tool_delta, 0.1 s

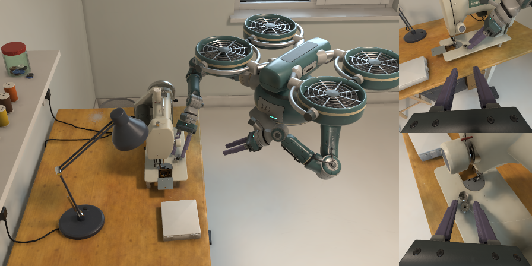R -88 1323 1660, -30 74 -60, -90 0 44, 34. L 114 1232 1575, -83 52 22, 26 0 97, 34. Camera 1396, 0 59 81, 100 0 0

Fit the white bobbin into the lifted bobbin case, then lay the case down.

R500500500500500500466 L500500500
